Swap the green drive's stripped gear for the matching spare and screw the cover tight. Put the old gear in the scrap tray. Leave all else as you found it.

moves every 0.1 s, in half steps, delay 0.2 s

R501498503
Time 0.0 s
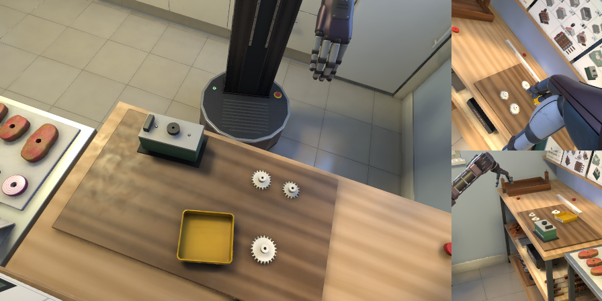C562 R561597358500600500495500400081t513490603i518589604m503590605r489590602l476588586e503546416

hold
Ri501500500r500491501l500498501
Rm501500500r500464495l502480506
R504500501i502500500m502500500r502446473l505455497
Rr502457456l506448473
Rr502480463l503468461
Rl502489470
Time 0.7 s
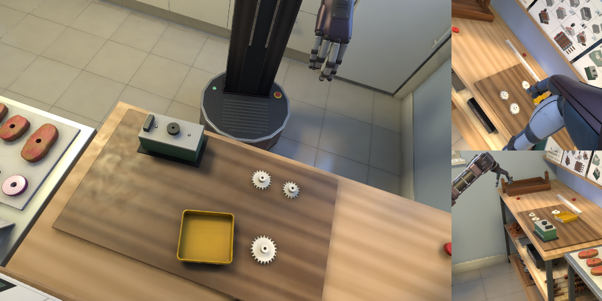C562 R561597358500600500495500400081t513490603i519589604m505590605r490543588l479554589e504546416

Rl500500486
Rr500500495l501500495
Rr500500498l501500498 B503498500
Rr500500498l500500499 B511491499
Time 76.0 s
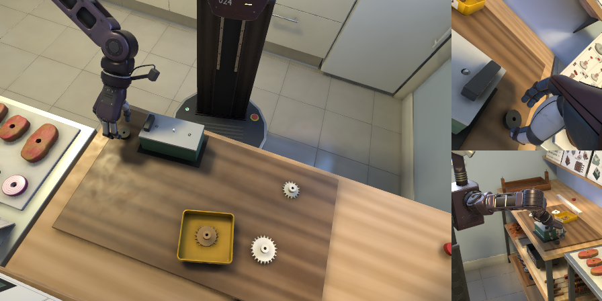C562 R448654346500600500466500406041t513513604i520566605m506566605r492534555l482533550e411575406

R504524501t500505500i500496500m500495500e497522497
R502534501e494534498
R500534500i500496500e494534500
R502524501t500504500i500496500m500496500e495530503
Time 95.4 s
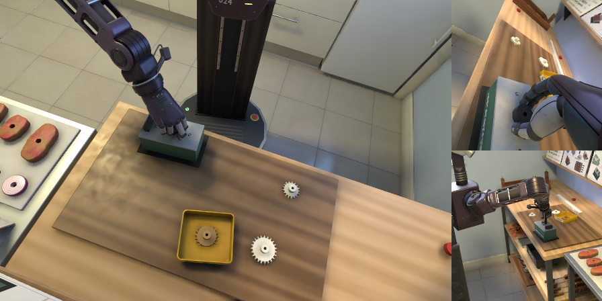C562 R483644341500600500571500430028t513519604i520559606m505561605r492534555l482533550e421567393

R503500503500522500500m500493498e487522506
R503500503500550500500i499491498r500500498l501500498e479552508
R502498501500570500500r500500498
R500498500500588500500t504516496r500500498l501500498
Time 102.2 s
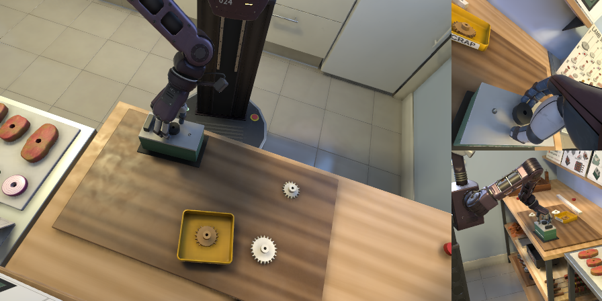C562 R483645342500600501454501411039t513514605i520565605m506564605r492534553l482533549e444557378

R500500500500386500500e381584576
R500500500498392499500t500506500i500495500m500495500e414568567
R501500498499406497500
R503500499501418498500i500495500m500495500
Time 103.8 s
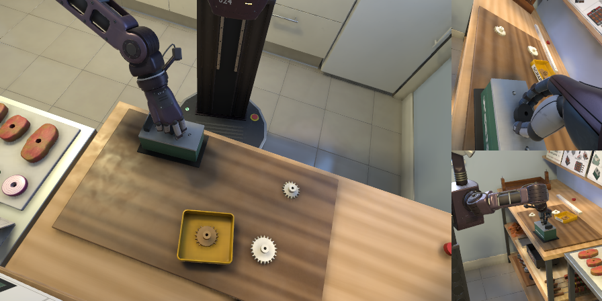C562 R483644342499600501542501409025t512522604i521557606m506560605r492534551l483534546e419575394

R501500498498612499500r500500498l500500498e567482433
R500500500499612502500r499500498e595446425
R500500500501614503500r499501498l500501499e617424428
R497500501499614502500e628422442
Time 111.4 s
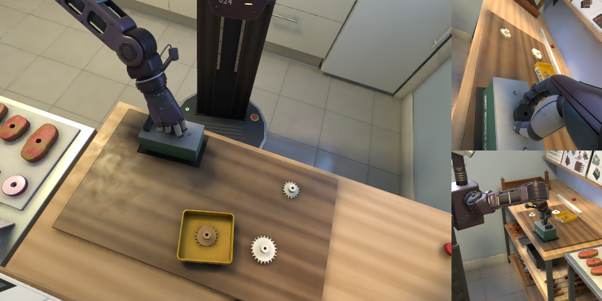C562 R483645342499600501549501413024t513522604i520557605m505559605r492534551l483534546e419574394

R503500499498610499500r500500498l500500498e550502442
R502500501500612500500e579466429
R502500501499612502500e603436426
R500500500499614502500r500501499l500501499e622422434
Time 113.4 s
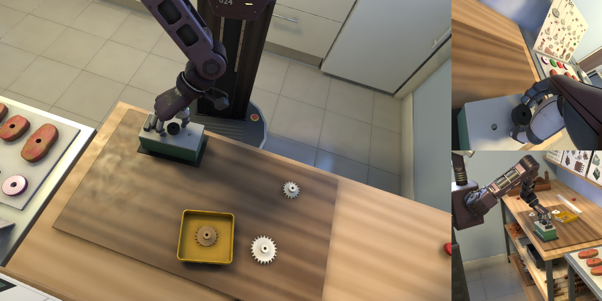C562 R482645341500600501420500439039t513513605i520564605m506565605r492534552l482533547e459552374

R504498501498386499500e348574550
R500498500498386499500e353586567
R500498500498386499500r500500502e373586575
R500500500500390500500t500504500i500497500m500497500e404576570
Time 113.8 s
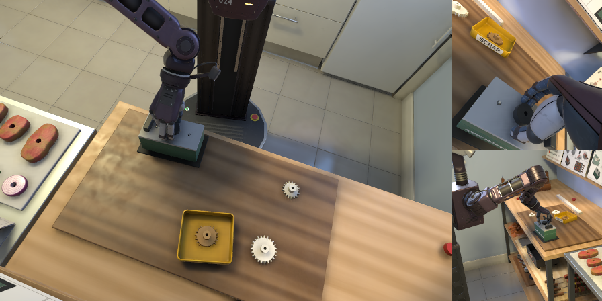C562 R483645341500600501487501401039t512514605i520564605m506565605r492534554l482533550e432564384

R500500500500400500500t500505500i500495500m500495500
R500500500501416498500t500505500
R503498499501426498500t500505500i500495500m500495500
R501498496499448497500t500505500i500495500m499500500e515460499
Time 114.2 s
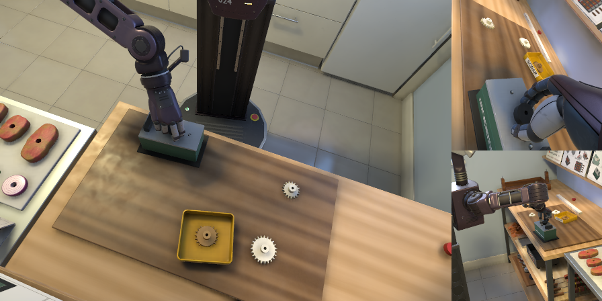C562 R483645342499600501553501415031t512518605i520560605m506561605r492534556l482533550e420572394

R501496496498474499500t500505500i500495500
Rt499502500i499500500m500499500
R502498501500498500500t499509498i499497499m500495499r500500499
Rt500516495i499493498m500492498r500500497l500500498
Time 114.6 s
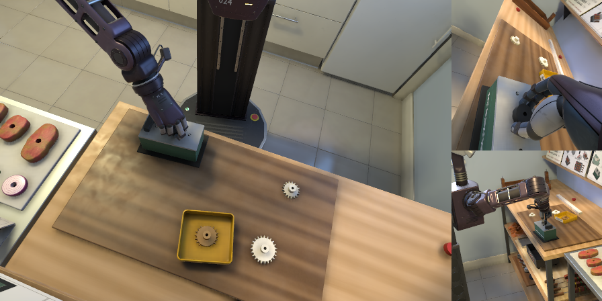C562 R483644341500600500571501430028t514519605i520558606m505560605r492534556l482533550e422566393

Rt500520494i499491498m500491497l501500498
R502500501500506500500
R502500501500530500500t499519494i499490497m500491497r500500498l501500498e483536507
R502500501499556502500r500500498e474560509
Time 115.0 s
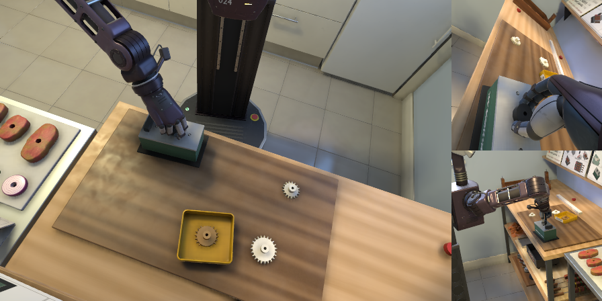C562 R483644341500600500571500429025t514521605i520557605m505558605r492534553l483533548e422567393

R501498498499574502500r500500498l500500498
R499498497499582502500t502518495i498492498r499500498l500500498
R501498498498586499500
R501498498498586499500t502517495m499492497r500500498e534506458
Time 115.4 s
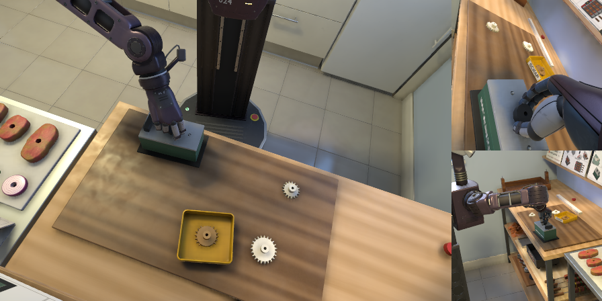C562 R483645341500600501533501406024t512521604i521556605m506558605r492534551l483533546e419576393

R498498499500566500500t500508498i500496499m500496499r501500500
R498498499499538502500t499500500i501500500m500501500r500500501l500500501
R500498500499486502500t499498500i501503500m500503500r500500501e496490507
R499500502502436501500t500503500i499500500m499500500r499500505l500500504
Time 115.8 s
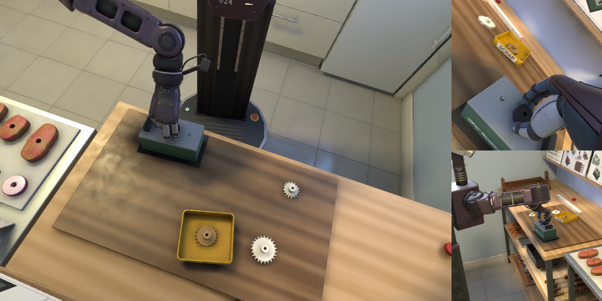C562 R483644341500600500489500401026t513519605i521556605m505558605r492533550l482533545e425577386

R499500502502404501500t501511498i498496499m500496499
R501500503502396501500t501518496i498492498m500492498r500501501l500500501e465500543
R504500501500422500500t501520494i498488497m500491497r500500498l500500498
R504498501499462497500
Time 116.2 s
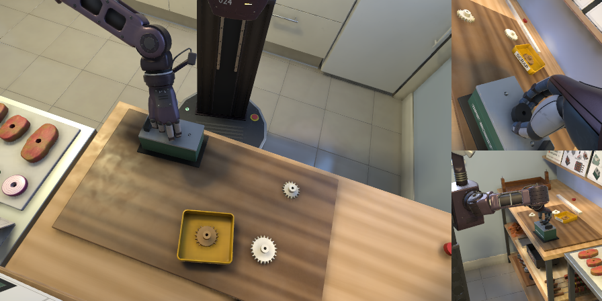C562 R482645341499600501541501409025t513521605i520558605m505558605r492534554l482533549e419576393

Rt501518495m500493498r500500498l501501498
Rt501513497i499491498m500496499r500500498l501501498
Rr500500498
R504500501500510500500t501517495i499490497m500494498r500500498l500500498
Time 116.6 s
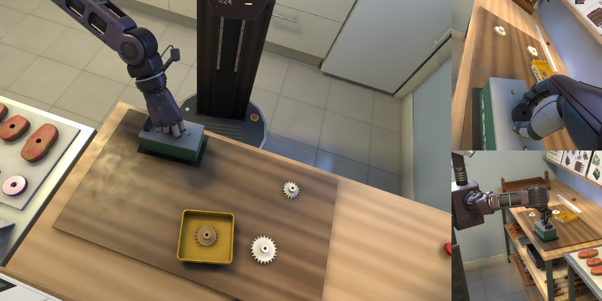C562 R482644341500600500555500416024t512521605i520558605m505557605r492534551l482534546e418576395

R503500503500540500500t502519494i498488497m500492497r500501498
R503500503500570500500t502520494l500501499
R504500501500588500500t504523492i498487496m500490496r500501498l500501499e526512464
R504500501499592502500t505525491i498485496m500489496
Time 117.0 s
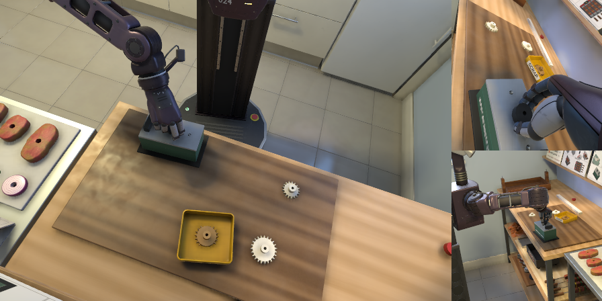C562 R483645341500600500534500406023t510522604i520557605m505557605r492534549l482534544e418578393

R504500501499592502500t506527490i498485495m500488495r500501499l500501499e561480440
R504500501500594500500e584450434
R504500501500606500500t507526490m499488495e612420431
R502500501499616502500r499501499e636414436
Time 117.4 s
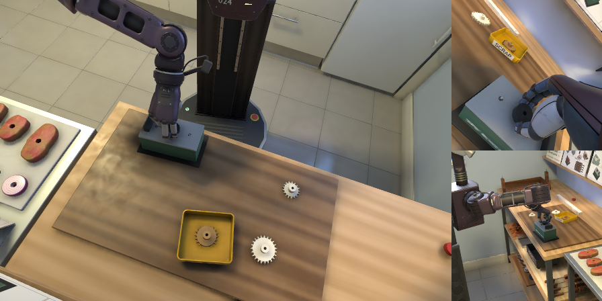C562 R483645341501600500472501404023t510522604i521557605m506557605r492535547l482535543e429574382

R502500501501620503500e640424450
R502500501501618503500e627444465
R502500501499608502500t508526490e610460478
R502500501499590502500e582476486
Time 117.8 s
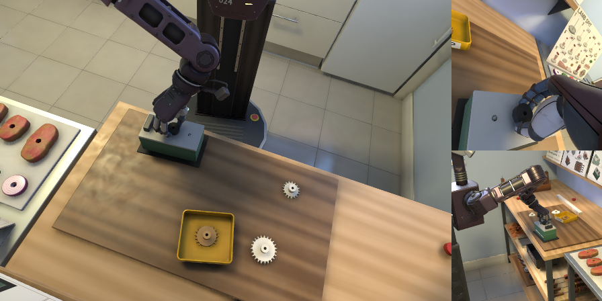C562 R483645341500600500412501453022t510522604i521557605m505557605r491536547l482535543e454560372

R502500501499552502500
R502500501500522500500t509527490
hold
hold
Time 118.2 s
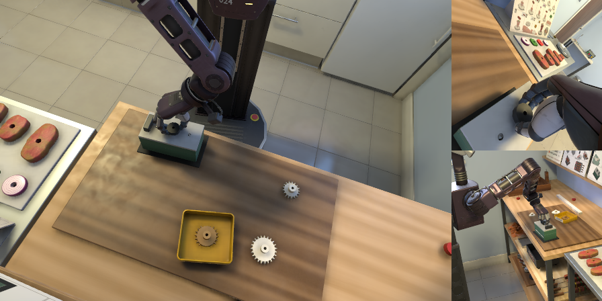C562 R483645341500600500400500493022t509522604i521556605m505557604r491536547l482535543e465557370

Rt507518495i498490497m500492497
R500498500t502504499i499498499m500498499
R500496500t500498500i500502500m500501500
R502494501t500497500i500504500m500503500
R502490501t501493500i500507500m500507500r500500501l500500501
R501486503t502498500i500503500m500503500r500499502l500499502
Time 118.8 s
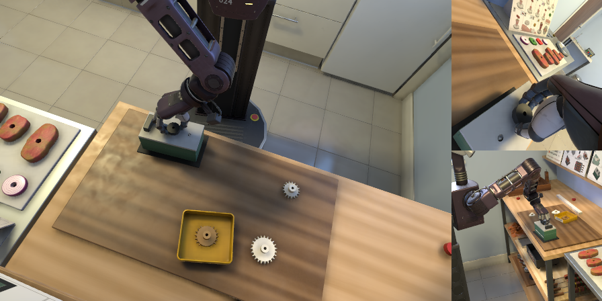C562 R483645341500600500400500493026t508519604i521558605m505558605r491536547l482535543e465556371

R501480503t502491500i499509500m500510500r500499503l500499503e506482508
R503472503t502487500i499513500m500513500l501498504e510472514
R505452506t502488500r500499505l500499503e512456523
R503432509l500500502e503448530
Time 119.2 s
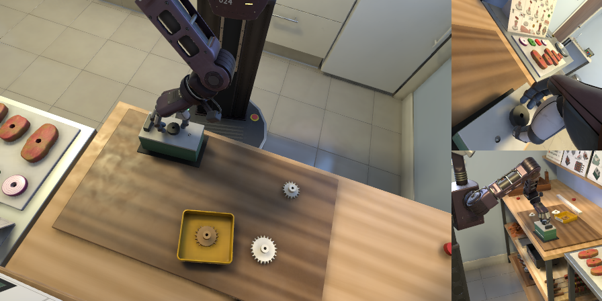C562 R483642341500600500400500493041t510513604i521566605m505566605r491535549l481534545e465553372

R501414515t501497500r500500503l500500501e496440539
R502410520r500500502l500500501e500436546
R503430522r500500502l500500501e504446541
R504456520e505464529
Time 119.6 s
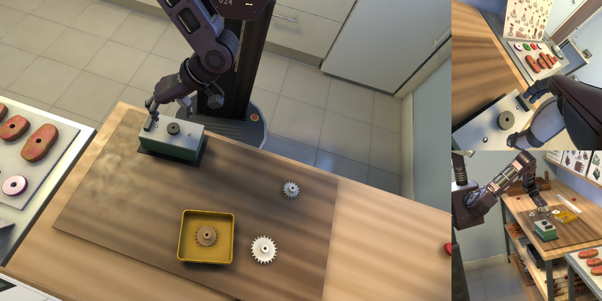C562 R483628343500600500400500493060t512503604i520575605m505575605r491534554l481534548e465541380

R504480514l501500501
hold
R502498501
hold
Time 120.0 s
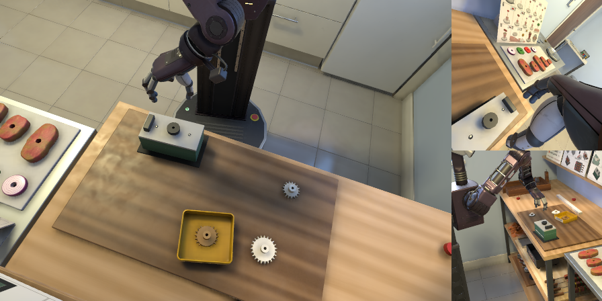C562 R483620346500600500400500493061t512503604i520575605m505576605r491534555l482534549e466536384

Rl500499501
hold
hold
hold
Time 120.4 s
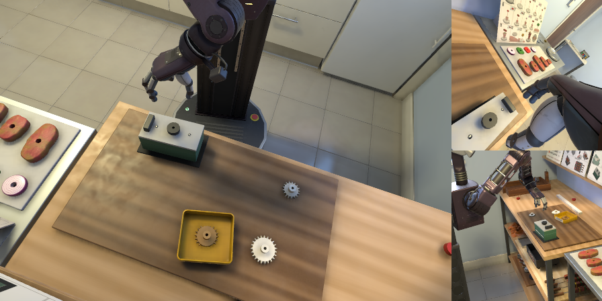C562 R483620346500600500400500493061t512503604i520575605m505576605r491534555l482533549e466536384

hold
hold
hold
hold
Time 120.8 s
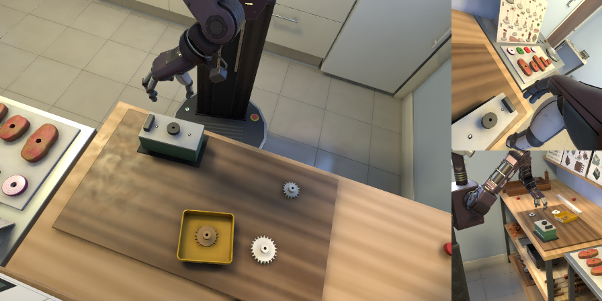C562 R483620346500600500400500493061t512503604i520575605m505576605r491534555l482533550e466536384

hold
hold
hold
hold
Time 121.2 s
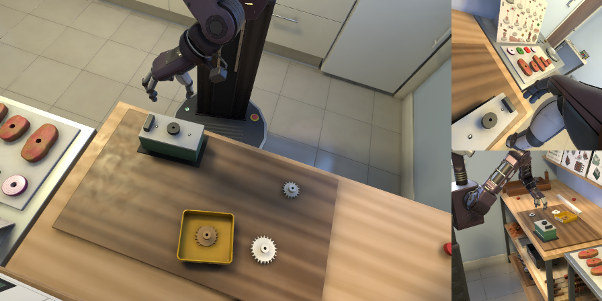C562 R483620346500600500400500493061t512503604i520575605m505576605r491534555l482533550e466536384

done
